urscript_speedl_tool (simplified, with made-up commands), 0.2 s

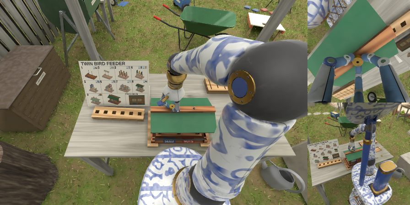R 87 557 382, 2 100 -1, -32 1 95, 21, tips 0 -20 146, 15 7 146, -17 9 146. Base. Head 0 54. Camera 1593, 0 81 59, 100 0 0

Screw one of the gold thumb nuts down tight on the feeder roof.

speedl(in_tool([-0.006, -0.002, -0.002, 0.03, 0.03, 2.07]), a=5)
rq_move(244)
set_thumb([0.000, 0.000, 0.000])
set_index([0.000, 0.000, 0.000])
set_middle([0.000, 0.000, 0.000])
set_base([0.000, 0.000, 0.00])
set_head([0.00, 0.00])
